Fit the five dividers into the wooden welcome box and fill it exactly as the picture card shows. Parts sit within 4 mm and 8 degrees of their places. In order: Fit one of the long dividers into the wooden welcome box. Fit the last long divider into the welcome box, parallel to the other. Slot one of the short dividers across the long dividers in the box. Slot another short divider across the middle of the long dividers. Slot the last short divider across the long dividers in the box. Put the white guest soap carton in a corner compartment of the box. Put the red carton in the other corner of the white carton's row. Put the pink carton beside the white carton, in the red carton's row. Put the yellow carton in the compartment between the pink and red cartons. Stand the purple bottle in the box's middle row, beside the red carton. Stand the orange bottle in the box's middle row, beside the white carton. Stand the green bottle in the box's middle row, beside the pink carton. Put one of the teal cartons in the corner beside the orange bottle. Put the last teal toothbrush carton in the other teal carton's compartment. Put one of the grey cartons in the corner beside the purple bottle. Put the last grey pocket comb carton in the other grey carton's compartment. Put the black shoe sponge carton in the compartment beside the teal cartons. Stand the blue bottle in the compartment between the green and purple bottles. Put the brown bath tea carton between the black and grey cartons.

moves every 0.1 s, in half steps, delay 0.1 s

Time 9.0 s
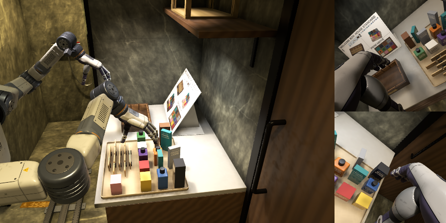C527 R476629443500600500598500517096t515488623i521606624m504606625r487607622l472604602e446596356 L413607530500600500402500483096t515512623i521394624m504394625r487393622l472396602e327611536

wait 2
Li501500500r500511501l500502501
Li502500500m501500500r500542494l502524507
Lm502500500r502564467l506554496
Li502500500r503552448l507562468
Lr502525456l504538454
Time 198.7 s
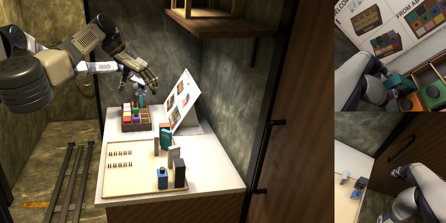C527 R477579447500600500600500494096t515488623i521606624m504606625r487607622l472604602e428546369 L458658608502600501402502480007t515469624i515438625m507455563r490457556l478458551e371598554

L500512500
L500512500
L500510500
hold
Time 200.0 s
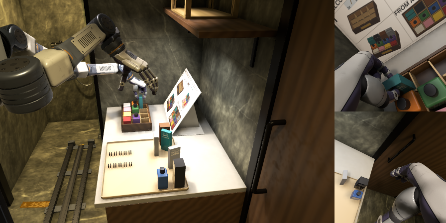C527 R477579447500600500600500494096t515488623i521606624m504606625r487607622l472604602e428546369 L458661608502600501402502480018t515476624i515431626m507455564r490458557l478459552e372598553

Lm500501507r500501504l501501505
Lm500499506
Lm499499504r500500502l501501504
L501488498r500500502l500500502
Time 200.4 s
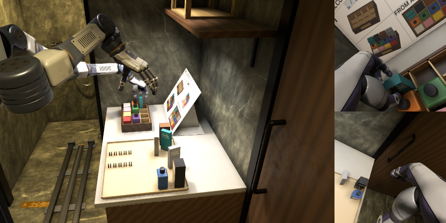C527 R477579447500600500600500494096t515488623i521606624m504606625r487607622l472604602e428546369 L457661608502600501402502480023t515480624i515427625m507457572r490459562l479460557e372598553

L501466496r500500502
L510452478500504500500r500500502l500500501
L522456446498510499500r500500502
L534472416499516498500r500500502
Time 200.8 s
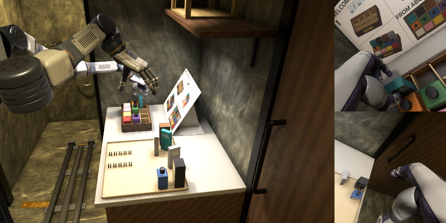C527 R477579447500600500600500495096t515488623i521606624m504606625r487607622l472604602e428546369 L459655605502600501402502482024t515480624i515427625m506456574r490459564l478461559e368598555

L543486400499520498500
L544496394499522498500
L547498390499522498500
L547498390499522498500
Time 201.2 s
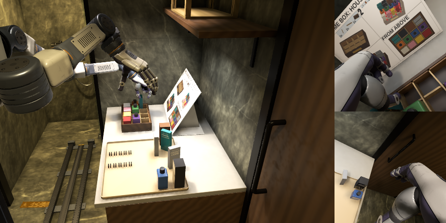C527 R477579447500600500600500494096t515488623i521606624m504606625r487607622l472604602e428546369 L467652585504600500400504496024t515480624i515427625m506456574r490459566l479461560e368602551

L547496390499520498500
L545498390499520498500
L547498390499522496500
L547498392499522496500
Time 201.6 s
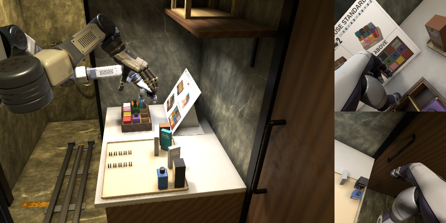C527 R477579447500600500600500494096t515488623i521606624m504606625r487607622l472604602e428546369 L476651563505600499401505510024t515480624i515427625m506456574r490459566l479461560e372606546

L547498390499522498500
L545498392499520498500
L545498390499522498500
L545498390499522498500
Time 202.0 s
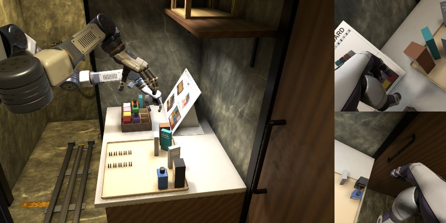C527 R477579447500600500600500494096t515488623i521606624m504606625r487607622l472604602e428546369 L486651542507600498403508524024t515480624i515427625m506456574r490459566l479461560e380609540

L547498390499522498500
L546500394499520496500
L543502400499520496500
L534506418501516498500
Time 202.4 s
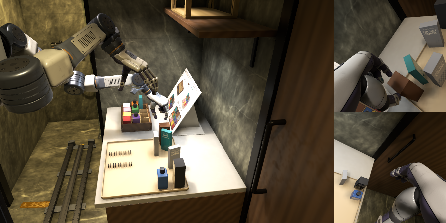C527 R477579447500600500600500494096t515488623i521606624m504606625r487607622l472604602e428546369 L495651520509600496408510538024t515480624i515427625m506456574r490459566l479461560e390610531

L525514443501512498500
L514516469
L505510487
L501502498
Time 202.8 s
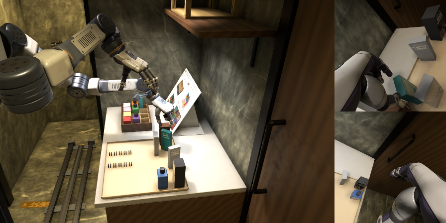C527 R477579447500600500600500494096t515488623i521606624m504606625r487607622l472604602e428546369 L500653509509599496411510545024t515480624i515427625m506456574r490459566l479461560e394610526

hold
hold
L500504500t501507500i500493500
L502510501t501511500i500489500
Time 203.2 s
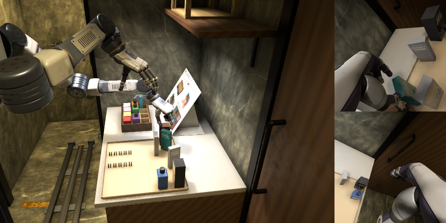C527 R477579447500600500600500495096t515488623i521606624m504606625r487607622l472604602e428546369 L500654509510599496411511545025t515481624i515425625m506456574r490459566l479461560e393610526

L504514501
L504512501t500506500
L502512501
L501514498
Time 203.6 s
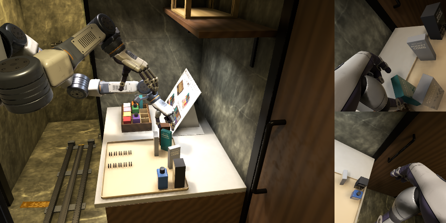C527 R477579447500600500600500494096t515488623i521606624m504606625r487607622l472604602e428546369 L500656510510599496411511545040t515491624i515416625m506456574r490459566l479461560e394611525

L501516498
L500520500
L502526501
L500530500
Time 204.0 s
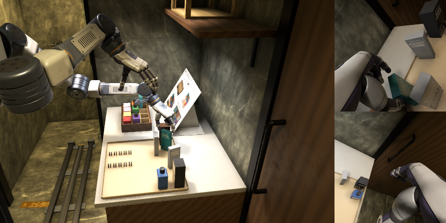C527 R477579447500600500600500494096t515488623i521606624m504606625r487607622l472604602e428546369 L501660509510599495411511545040t515491624i515416625m506456574r490459566l479461560e394611524

L500522500
hold
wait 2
Lt500493500i500506500
hold
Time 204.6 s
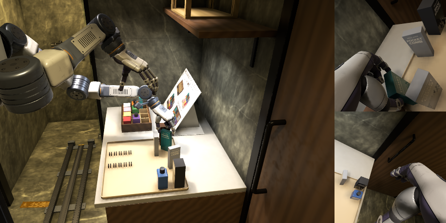C527 R477579447500600500600500494096t515488623i521606624m504606625r487607622l472604602e428546369 L500663509510599495411511545040t515491624i515416625m506456574r490459566l479461560e394611523

Li500506500
Lt500501500i500500501
Lt500497500i500505500m500500499l500500499
Lt500492499i500509499m501500497r500500497l500500497
Lt501488499i501512499l501500497
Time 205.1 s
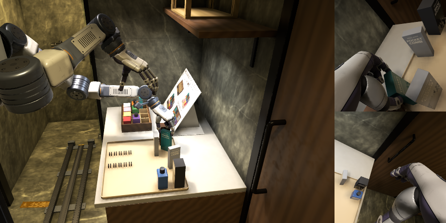C527 R477579447500600500600500495096t515488623i521606624m504606625r487607622l472604602e428546369 L500663509510599496411511545033t515487624i515421625m506456574r490459566l478461559e394611523

Li501510499m500500497r500500497
L500488500t500487499i501512499m500500497r500500497l501499498
L500464500m500500497l501499498
L500432500m500500497r500500497l500500498
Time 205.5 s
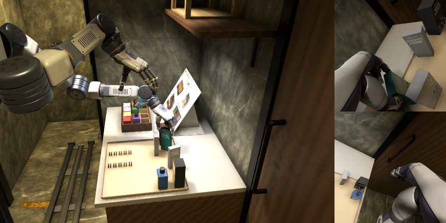C527 R477579447500600500600500494096t515488623i521606624m504606625r487607622l472604602e428546369 L500661509509599496411510545031t515485625i515422625m506456570r490460562l479460556e394611524

L500404500t501488498m500500497r500500497l500500498
L500386500
L499378502m500500497r500499497l500499498
L499378504498498501500
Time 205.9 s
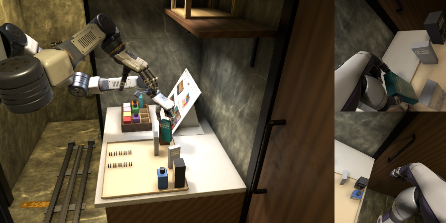C527 R477579447500600500600500495096t515488623i521606624m504606625r487607622l472604602e428546369 L500642509510599496411511545031t515485624i515422626m506456566r490460559l479460553e395607529

L497382512498492501500m500500497l500499498
L491400527499482502500m500499498r499499499
L482436547500470500500
L476470560500464500500
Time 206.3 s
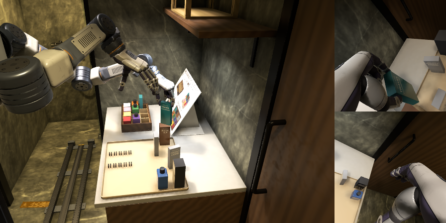C527 R477579447500600500600500494096t515488623i521606624m504606625r487607622l472604602e428546369 L499621513510599496408510537031t515485624i515422626m506455563r490458557l478459551e396602535

L475494564500460500500r500499499
L476502566500458500500
L477506564500458500500
L477504564500458500500
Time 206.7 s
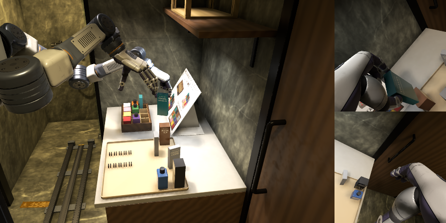C527 R477579447500600500600500495096t515488623i521606624m504606625r487607622l472604602e428546369 L494619526511599499401511510031t515485624i515422626m506455563r490457556l478459551e389604539

L475504564500458500500
L475504564499458502500
L475504564501458502500
L476504566502458501500
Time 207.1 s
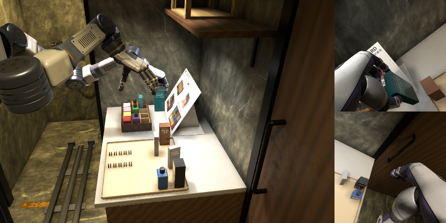C527 R477579447500600500600500495096t515488623i521606624m504606625r487607622l472604602e428546369 L489620539510599501402510481031t515485624i515422626m506455563r490457556l478459551e384605541

L477504564502458501500
L477504564500460500500
L477504564500458500500
L477504564500458500500
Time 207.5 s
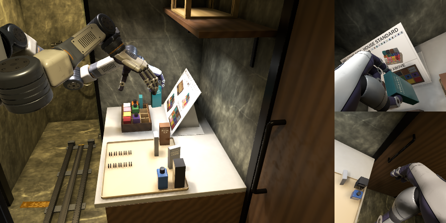C527 R477579447500600500600500495096t515488623i521606624m504606625r487607622l472604602e428546369 L485620552510599504412510454031t515485624i515422626m506455563r490457556l478459551e381606541

L475504564502458501500
L475504564501458502500
L476504566499458502500
L477504564500458500500
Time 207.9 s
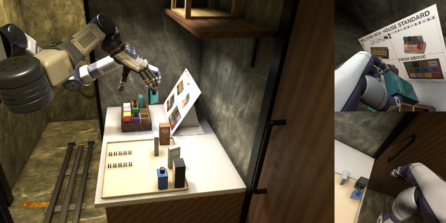C527 R477579447500600500600500494096t515488623i521606624m504606625r487607622l472604602e428546369 L480621565508599507429510430031t515485624i515422626m506455563r490457556l478459551e381606541

L477504564502458501500
L477504564502458501500
L477504564500458500500
L477504564500458500500
